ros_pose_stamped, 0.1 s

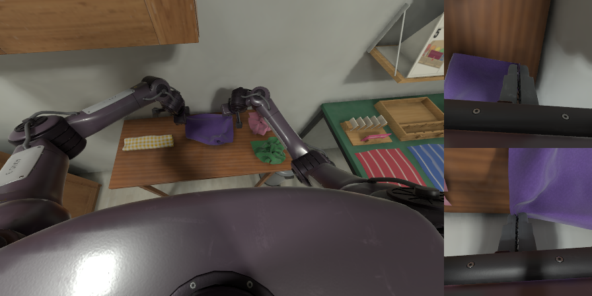R 616 -99 851, 43 8 -90, -17 99 0, 2. L 615 138 851, 39 0 -92, 92 0 39, 2. Base. Head -6 63. Camera 119 -6 1456, 45 -5 -89, -10 -99 0
right_pose: {position: {x: 0.6162, y: -0.0985, z: 0.8510}, orientation: {x: -0.081, y: 0.971, z: 0.020, w: 0.225}}
right_gripper: {position: 0.0017}
left_pose: {position: {x: 0.6153, y: 0.1377, z: 0.8513}, orientation: {x: 0.692, y: 0.694, z: 0.141, w: 0.140}}
left_gripper: {position: 0.0018}
base: {forward: 0.0000, left: 0.0000, turn_left: 0.000}
head: {pan: -0.101, tilt: 1.099}

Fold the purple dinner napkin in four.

right_pose: {position: {x: 0.6187, y: -0.0997, z: 0.8794}, orientation: {x: -0.098, y: 0.955, z: 0.034, w: 0.279}}
right_gripper: {position: 0.0033}
left_pose: {position: {x: 0.6178, y: 0.1372, z: 0.8799}, orientation: {x: 0.682, y: 0.683, z: 0.186, w: 0.185}}
left_gripper: {position: 0.0034}
base: {forward: -0.0001, left: 0.0002, turn_left: 0.000}
